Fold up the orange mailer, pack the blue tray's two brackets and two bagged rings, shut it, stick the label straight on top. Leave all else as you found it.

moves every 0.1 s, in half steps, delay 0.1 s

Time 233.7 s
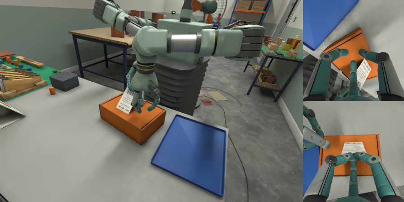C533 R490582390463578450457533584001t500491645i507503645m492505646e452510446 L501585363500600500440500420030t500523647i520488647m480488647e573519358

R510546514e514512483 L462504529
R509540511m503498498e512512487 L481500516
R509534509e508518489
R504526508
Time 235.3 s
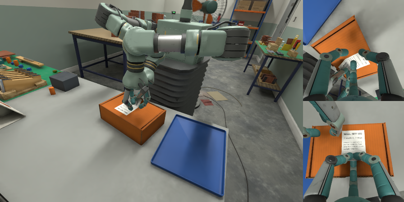C533 R492594392462577449457534584001t500491645i507503645m492504646e456516441 L494587367500600500440500420030t500523647i520488647m480488647e564521361

L472520532
L461528544
L456536552
L455536549
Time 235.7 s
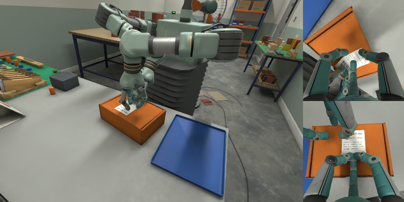C533 R492594392462577449457534584001t500491645i507503645m492505646e456516441 L490590372500600500440500420030t500523647i520488647m480488647e559523362

L466536540
L477530528
L490524515
L495514507
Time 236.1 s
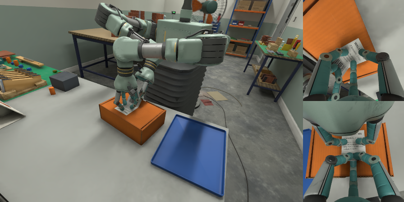C533 R492594392462577449457534584001t500491645i507503645m492504646e456516441 L483597379500600500440500420030t500523647i520488647m480488647e552528365

Ri498499499m504498498 L500512503
Rt500503499i497498499m505497498
Ri496498498m505497497
Ri496499498 Lm499500500
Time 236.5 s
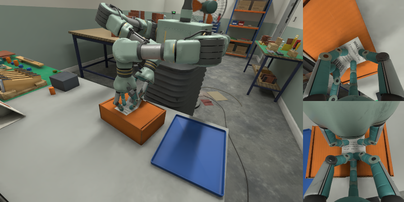C533 R492594392462577449457534584001t500491645i507503645m492505646e456516441 L483597379500600500440500420030t500523646i521488646m480488646e551528366

Rt500502499i497500499m504498498
Lt500502501
hold
Ri498499499m503498498
Rt500501500i499500500m501499500 Li499501501
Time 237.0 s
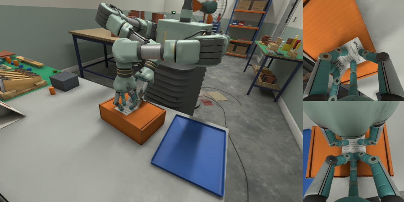C533 R492594392462577449457534584001t500492646i507503645m492505646e456516441 L483597379500600500440500420031t500523646i521488646m480488646e551528366

Rt500499500i501500500m499500500
Rt500498500i502501500m498501500 Lm499501501
Rt500496500i503502500m497502500
Rt500495500i504502500m496502500 Lt500503501i498501501
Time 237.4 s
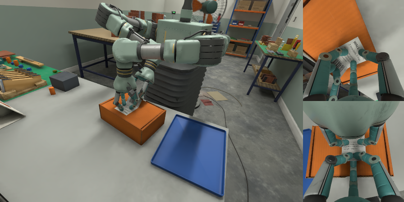C533 R492594392462577449457534584004t500490646i508504645m490505646e456516441 L483597379500600500440500420030t500523646i521488646m480488646e551528366

Rt500489501i510506501m489506500
Rt500490501i509506501m489507500 Li498500501m499500500
Ri507505501m490506499
Rt500497500m494504499
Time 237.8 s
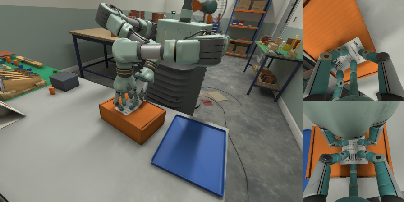C533 R492594392462577449457534584027t500479647i517509646m480512647e455516441 L483597379500600500440500420030t500523646i521489647m480489647e551528366

Rt500498500i502502500m495503499
R506494509501500498500i502501500m497502499
R510490514504498498500t500498500i503501500m497502499
R517486524507498493500t500498500i502501500m498502500 Lm499499500
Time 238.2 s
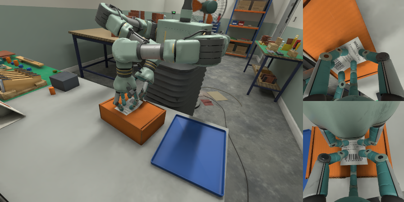C533 R492594392462577449458534584034t500476647i520512646m476514646e455516441 L483597379500600500440500420031t500523646i520488647m480489647e551528366

R524480532511498491500t500497500i502502500m497502500
R526476533513500489500i502501500m500500501
R522478531514500490500t500498500i502501500m501499501 Lt500503502m501500500
R517484524510502493500m502498500 Li500502501
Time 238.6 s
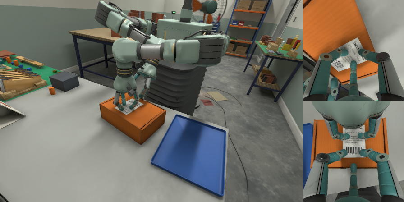C533 R496591397466582454458531586039t500473647i523513646m474515646e455514442 L483597380500600500440500420031t500523646i519487647m479488647e551528366

R512488518506500495500
Rm501499500
R502496504501500498500 Lt500504501i500503500
hold
